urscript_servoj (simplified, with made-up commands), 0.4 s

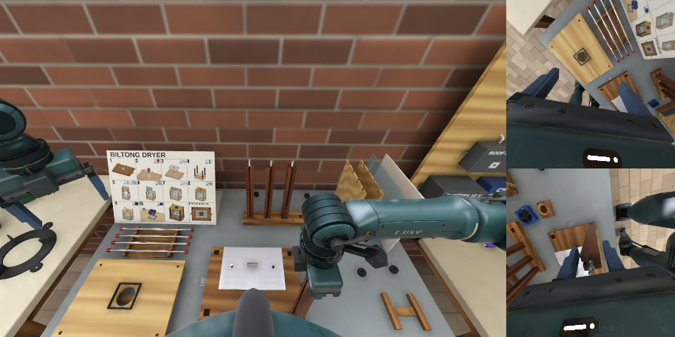R joints 69 38 -88 133 -108 99 5, 286 -127 263, -1 -11 -99, -100 2 1, 44. L joints 46 73 -32 112 84 -108 71, 390 389 372, 0 0 -100, 63 -77 0, 110. Torso joints 495. Base. Head 0 40. Camera 114 0 712, 77 0 -64, 0 -100 0
right: servoj([1.2046, 0.6674, -1.5278, 2.3225, -1.8924, 1.7362, 0.0862])
right: rq_move(153)
left: servoj([0.7962, 1.2673, -0.5632, 1.9478, 1.4588, -1.8809, 1.2375])
left: rq_move(0)
set_torso([0.495])
set_base([0.000, 0.000, 0.0000])
set_head([0.0009, 0.6983])

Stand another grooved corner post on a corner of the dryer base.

right: servoj([1.4589, 0.6580, -1.4765, 2.3433, -1.6038, 1.7530, 0.0915])
left: servoj([0.7855, 1.2691, -0.5663, 1.9492, 1.4534, -1.8687, 1.2366])
set_torso([0.499])
set_base([0.000, 0.000, -0.0001])
set_head([0.0025, 0.6977])
